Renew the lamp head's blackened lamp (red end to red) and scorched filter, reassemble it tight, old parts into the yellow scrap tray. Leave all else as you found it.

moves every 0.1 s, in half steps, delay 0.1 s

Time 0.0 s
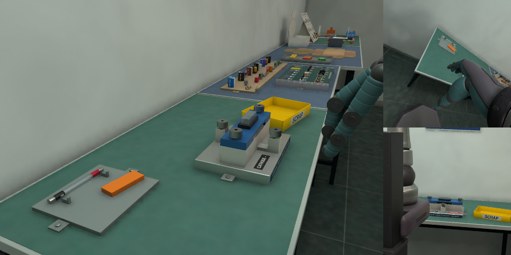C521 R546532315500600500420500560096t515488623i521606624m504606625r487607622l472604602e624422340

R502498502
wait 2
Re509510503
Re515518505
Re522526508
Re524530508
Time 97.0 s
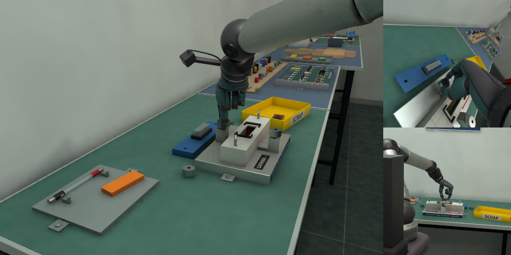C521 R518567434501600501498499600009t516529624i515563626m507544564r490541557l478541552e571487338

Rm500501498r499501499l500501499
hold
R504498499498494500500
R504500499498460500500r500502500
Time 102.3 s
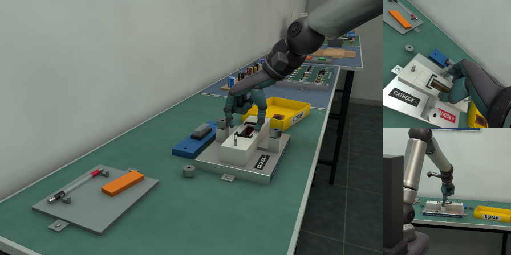C521 R530566431500600500410500544030t515513624i516573625m506544574r490540566l479539560e609468370

R472500527i499510501
R470500501i499511501
R474498478
R491496459i500501500
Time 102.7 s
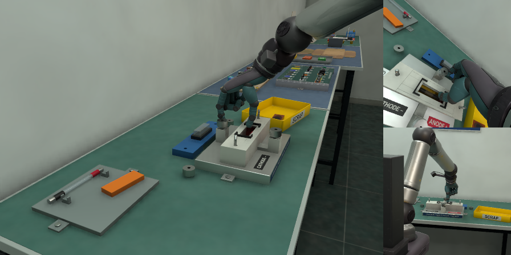C521 R526567435500600500410500543033t515514624i515581625m506544574r490540566l479539560e606470372

R503496449i501499500
R521498449i502494500
R536498461i503487500
R543498490i502481500
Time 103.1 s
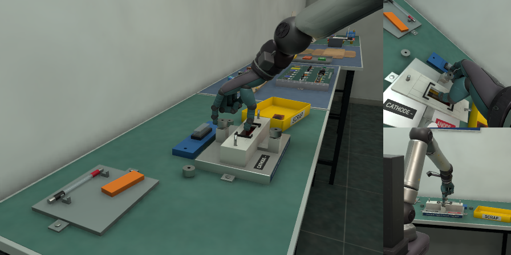C521 R524567428500600500410500544041t515513624i514595625m506544574r490540566l479539560e607469368

R538498522i500481500
R516500544i499491500
R495500550i499501500
R479500542i499506500
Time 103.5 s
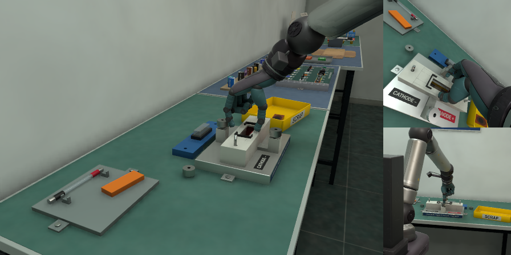C521 R530566429500600500410500543030t515513624i516574625m506544574r490540566l479539560e610468368

R471500530i499510501
R468500502i499511501
R474500478
R491496459i500500499
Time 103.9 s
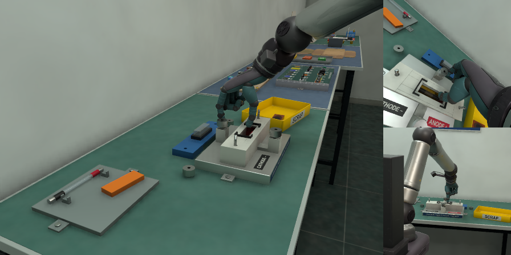C521 R525567435500600500410500544034t515514624i515582626m506544574r490540566l479539560e606470372

R505496448i501498500
R524498451i502494500
R536498461i503487501
R543498490i502480501
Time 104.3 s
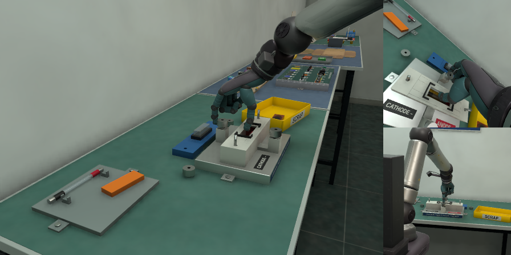C521 R525566427500600500410500543041t515513624i515595624m506544574r490540566l479539560e608468367

R538500522i500480500
R518500545i499489499
R495500550i499501500
R479498542i499506500
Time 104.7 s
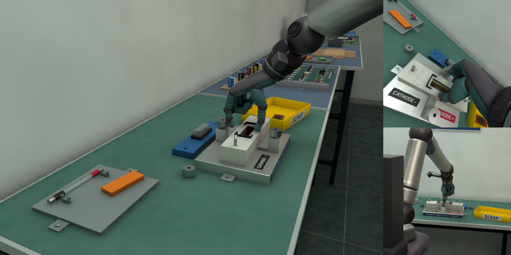C521 R530566431500600500410500544029t515513624i516572625m506544574r490540566l479539560e610468370

R470500528i499511501
R468500502i499511501
R473500476
R486496456i500501500
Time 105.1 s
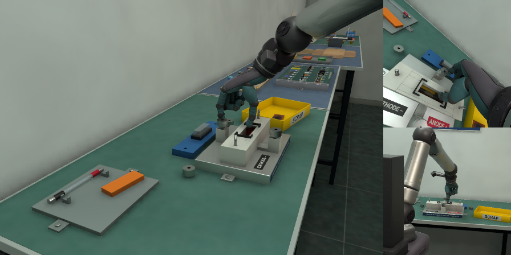C521 R525567435500600500410500544034t515514624i515582626m506544574r490540566l479539560e606470372

R491496449i501498500
R480494481i502494500
R467494522i502489500
R473494540i502490499
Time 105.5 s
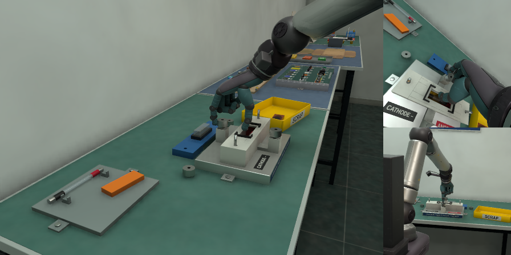C521 R521566429500600500410500544035t515513624i515584625m506544574r490540566l479539560e604470370

R485498527i501496500
Ri500501500
hold
Ri499502500
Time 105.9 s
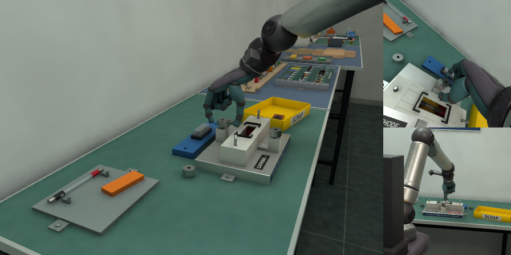C521 R518566434500600500410500543032t515514624i516579625m506544574r490540566l479539560e602472372

hold
hold
R502498500
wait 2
R526500475
R546504453
R559504447
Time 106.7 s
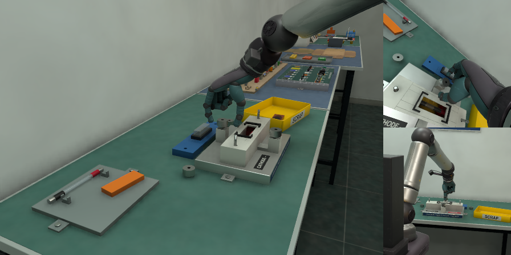C521 R520566432500600500410500543033t515514624i515580625m506544574r490540566l479539560e605470370

R554502464
R548502493i500489500
R536500522i499487500
R516500546i499492500
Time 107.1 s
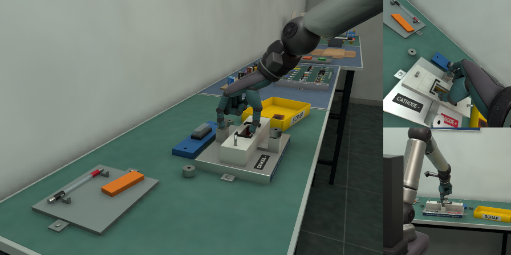C521 R528566426500600500410500543034t515513624i517581625m506544574r490540566l479539560e610467367

R496500556i498497500
R480502548i498501500
R469502532i498506500
R468502504i499508501
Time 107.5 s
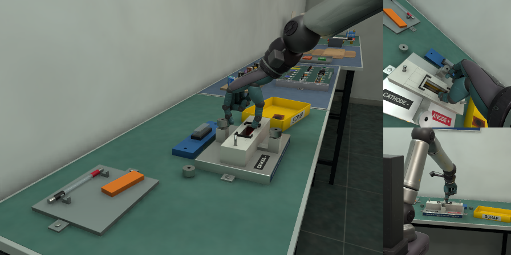C521 R529566434500600500410500543029t515514624i515571625m506544574r490540566l479539560e609469371

R474500480i500506500
R491496459
R503496449
R519498450i503497500
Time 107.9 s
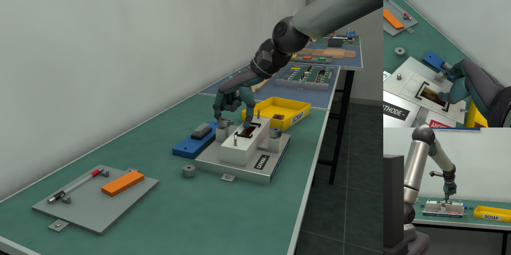C521 R524566432500600500410500544037t515514624i512587625m506544574r490540566l479539560e606469370

R534498461i504489501
R541498489i503482501
R538498520i500480501
R518500545i500487500
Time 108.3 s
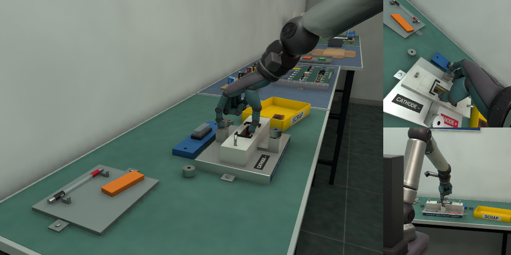C521 R528566426500600500410500543034t515513624i517581625m506544574r490540566l479539560e610467367

R498500555i499494500e481516528
R480502546i499499500
R471502532i498505500
R468502504i498508500
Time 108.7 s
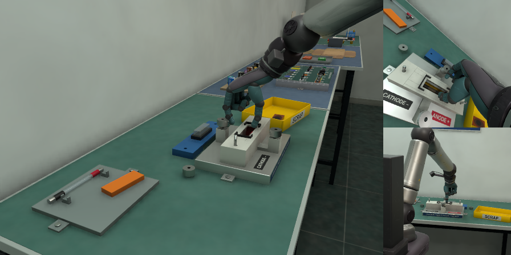C521 R528566434500600500410500543027t515514624i516569625m506544574r490540566l479539560e607470372

R471500477i499510500
R484498454i499508500
R488496445i500506500
R478496478i502499500
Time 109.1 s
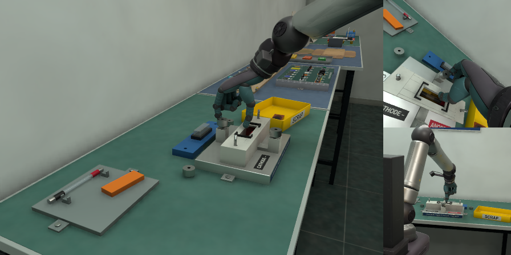C521 R523566432500600500410500544036t515514624i512586625m506544574r490540566l479539560e605470369

R467494522i503493501
R471496540i502493501
hold
hold
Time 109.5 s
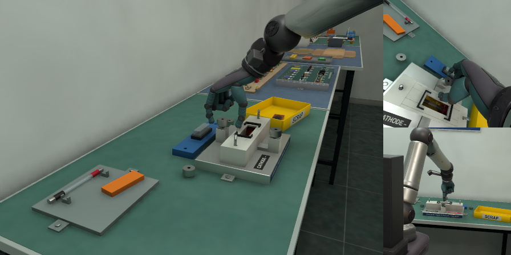C521 R518566434501600500410501543034t515513624i515581626m506544574r490540566l479539560e601472372

R502496500
hold
hold
hold
R502500500500530500500t500511500i500489500
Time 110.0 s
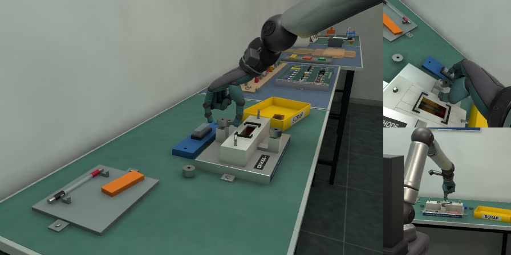C521 R518566434500600500410500543033t515513624i515580626m506544574r490540566l479539560e602472372

R502502500500560500500
R502502498500584500500i500494500
R502498498500590500500t500503500i500496500
R502496500502592500500t500499500i500496499
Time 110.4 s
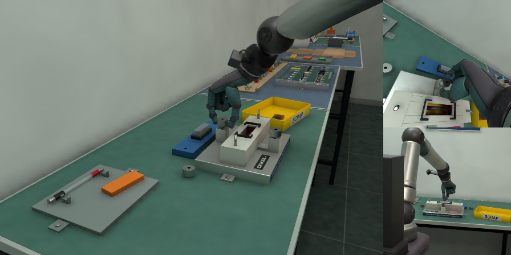C521 R518567434500600499435501576018t515524624i515571626m506544574r490540566l479539560e591473358

R500494502502600500500t500499500i500498500e391560379
R500494502502610500500t500501500
R500494500504618499500
R500494500504622499500
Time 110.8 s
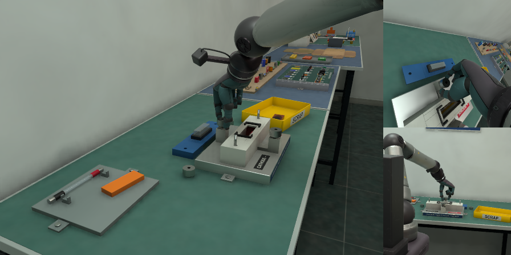C521 R518566434500600498484502599018t515523624i515569626m506544574r490540566l479539560e577480344

R502496500502622500500
R502498500502620500500
R504500499500592498500
R504502499500554498500
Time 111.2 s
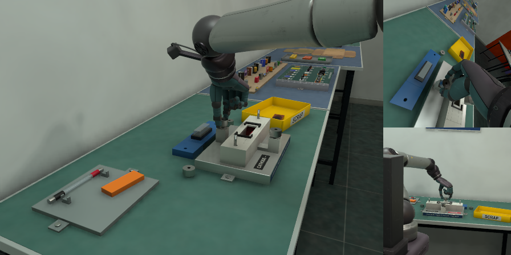C521 R518566434499600500553500585017t515524624i515569626m506544574r490540566l479539560e561498338

hold
hold
hold
Rt500502500i500496500
Rt500505500i500493500
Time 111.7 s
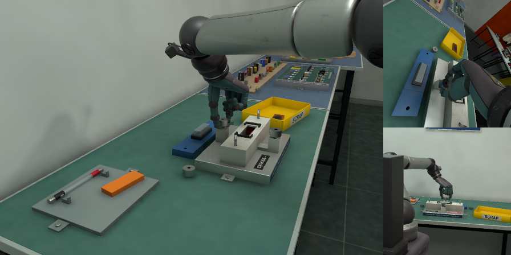C521 R518566434500600500566500575017t515524624i515569626m506544574r490540566l479539560e557504342

hold
Rt499505500i500493500
Rt500505499i501493498
Rt501512496i502486495m500500498r500500497l500500498
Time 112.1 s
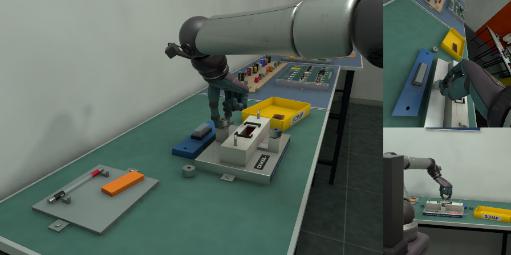C521 R518566434500600500566500575012t515527625i515564627m506544574r490540566l479539560e557504342

Rt501520494i503480492m500500497
Rt501520493i503480492r500500497l501500497
Rt501521494i503480493m500500497r500500497l501500497
Rm500500497r500500497
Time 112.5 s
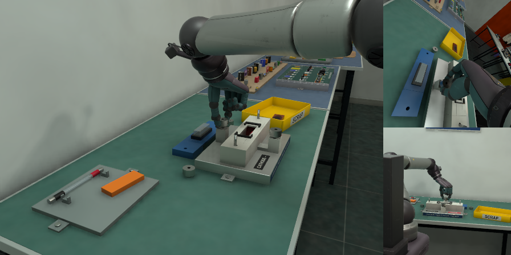C521 R518566434500600500566500575010t515528624i515562625m506544572r490540563l479539558e557504342

R502496500500498500500m500500497r500500497l500500498
R502496500500470500500m500500497r500500497l500500498
R502494500500430500500
R504492499500398500500t502520494m500500497r500501497l500501498
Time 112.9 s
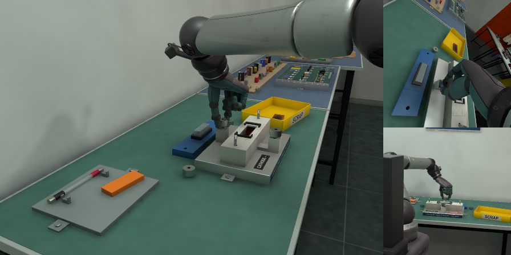C521 R518566434500600500558500581010t515529624i515563626m506544568r490540559l479540554e559500339

R504490499500384500500
R504490499500380500500i504479492m500500497l500501498
R504492499500378502500
R504492499500386502500m500501498r500501499l500501499
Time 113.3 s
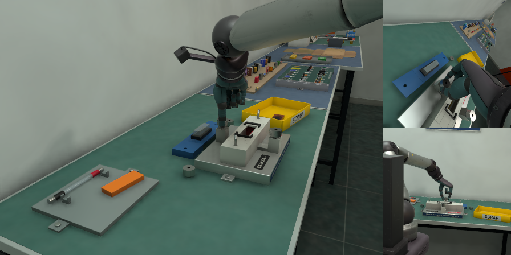C521 R518566434501600499503501600010t516529624i515563626m506544565r490541557l479541552e570487338

R504492499500394502500
R504492499500402502500
R504492499500406502500t501518494m500500499r499501499
R504492499500410502500
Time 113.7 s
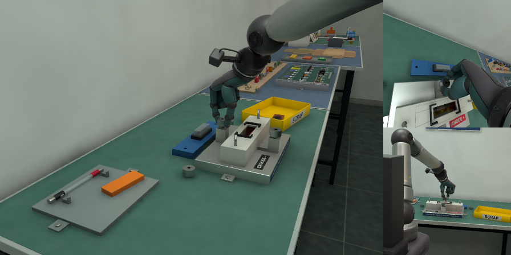C521 R518566434501600499435501576010t516530624i516564626m506545563r490542556l478542551e593472360

R504492499500406502500
R504492499498394502500
R504492499498384502500e546534618
R504492501499380504500
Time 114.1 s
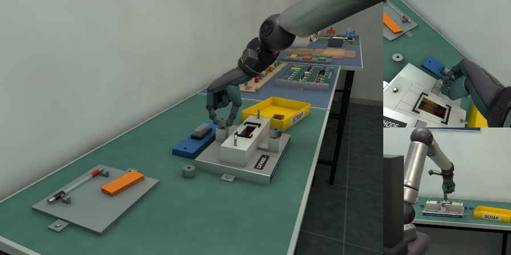C521 R518566434502600500407502536009t515530624i516564626m507545562r490542556l478542551e602473374

R504490501499398504500
R504492501496436503500
R504496501498470500500
R502500500498492500500t503519494r500501500
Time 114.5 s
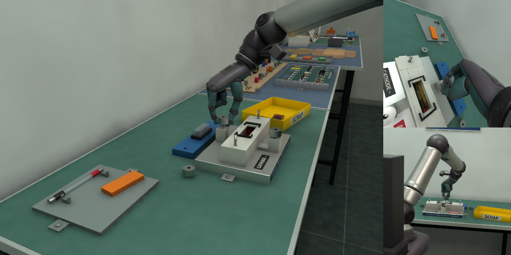C521 R518565434500600500403500474010t514529624i516563626m507545562r490542556l478542551e605480391

hold
hold
hold
Rt504519494
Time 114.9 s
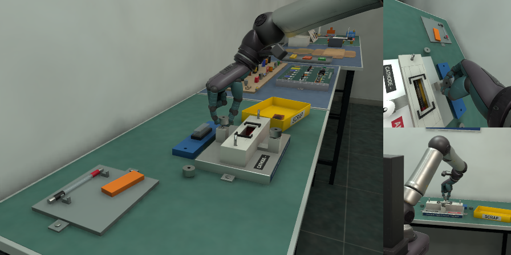C521 R518565434500600500404500472010t514529624i516563626m507545562r490543556l478542551e605481391

R500498498
hold
hold
hold
R496482501500504500500
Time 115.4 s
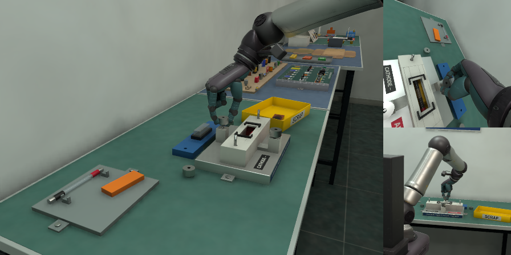C521 R518565434500600500404500472010t515529624i516563626m507545562r490543556l478542551e605481391

R485468507500510500500
R459470520500526500500
R435486532500542500500t504520494i502480493
R416510540500552500500
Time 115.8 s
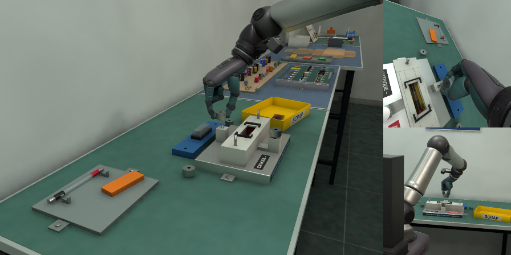C521 R515561435500600500402500478010t515529624i516563626m507545562r490543556l478542551e604481390

R408522543502556500500
R408534543502558502500
R410542543502558502500
R416554540502554502500
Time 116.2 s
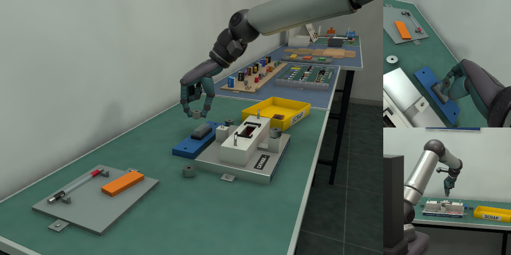C521 R498565444501600499401501515010t517529624i515563625m507545562r490543556l478542551e588489388

R423562536502550502500
R444564526502536502500
R468560516500522502500
R489546508
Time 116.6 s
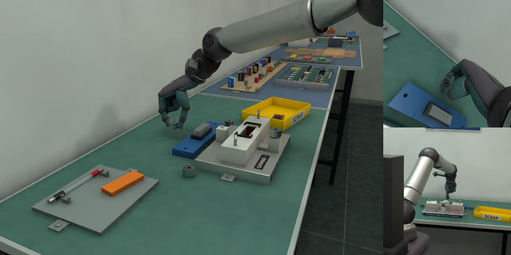C521 R486575449500600500408500540010t517529624i515563625m507545562r490543556l478542551e577497387

R499532504500504500500
hold
R502506500502500500500
hold
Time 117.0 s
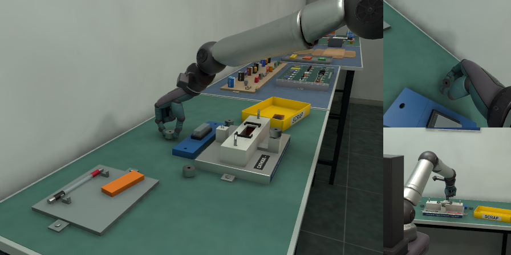C521 R484582451500600500410500544010t517529624i515563625m507545562r490543556l478542551e574501387

hold
hold
Rt501520494
Rt501515495i503485495
R502494500t501505499i501495499
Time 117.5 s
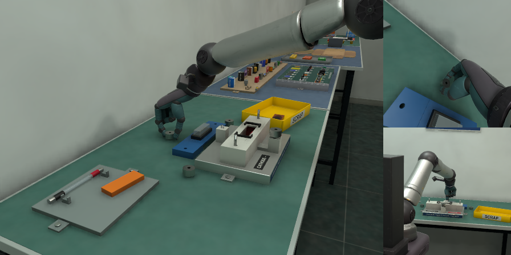C521 R484582450500600500410500544010t516529624i515563625m507545562r490543556l478542551e574501387

R502490500t501499500i500501500
Rt501497500i499503500
Rt500495500i499505500
Rt500489500i500512500m500499505r500498503l500499501
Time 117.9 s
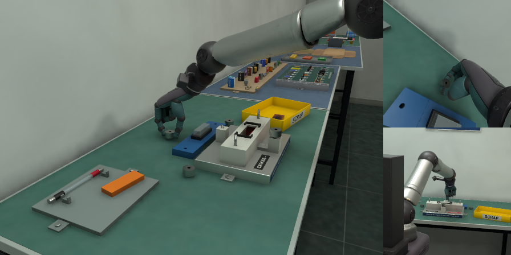C521 R484581450500600500410500544014t517526624i515566626m507545562r490543556l478542551e574500387

Rt499492500i500510500m500499504r500497504l501498505
Rt499496500i500506500m500498508r500498506l500499504
Rm500499507r500499504l500499503
R504494499m500500506l500500502
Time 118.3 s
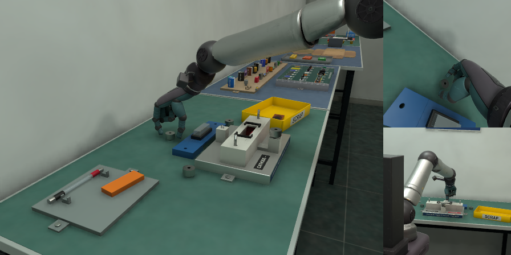C521 R484581450500600500410500544026t516518624i515576626m507543569r490540561l478540555e574500387

R506472499500502500500m500501504r500500502
R511448496500508500500r500500502l501500502
R528424487500522500500r500500502
R548418475500540500500r500500502l500500502
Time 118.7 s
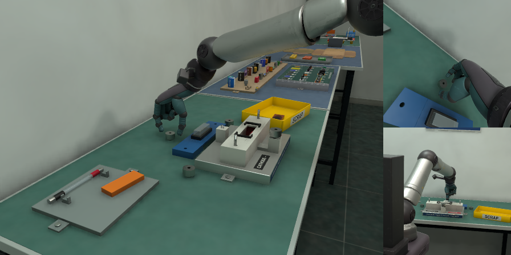C521 R485575450500600500411500546026t516518624i515575626m507544574r490540564l478540557e576496384

R569424465500556500500r500500502
R582440461500566500500l500500501
R590456457500572500500
R594468459500576500500l501499501e497464372
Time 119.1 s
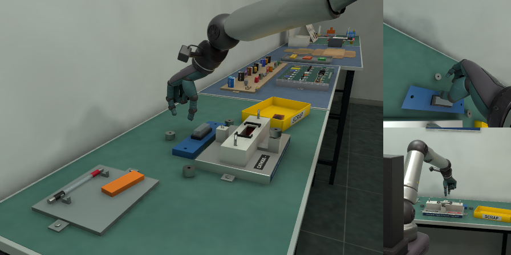C521 R497563444500600500431500573026t516518624i515575626m507544574r490540566l478540559e578483365

R594476457500578500500e492480375
R594480457500578500500
R596486456500578498500
R596492458500578498500
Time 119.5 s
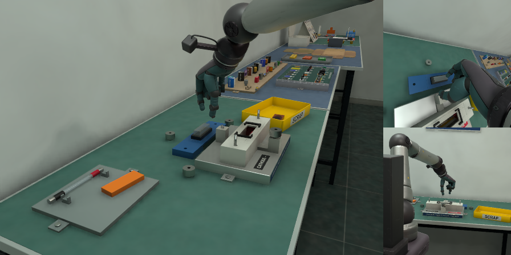C521 R512559436499600500471500596026t516518624i515575626m507544574r490540566l479539560e578480344

R596498456500578498500
R596502456502578498500
R596506456502578498500
R594510457500578498500
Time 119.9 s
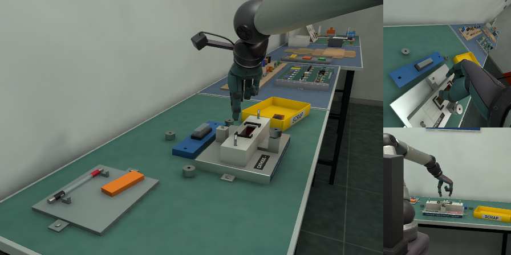C521 R527559430499600500512500599026t516518624i515575626m507544574r490540566l479539560e577481333

R590518457500574498500
R582526461500568498500
R562530471500550498500
R540528483500532498500
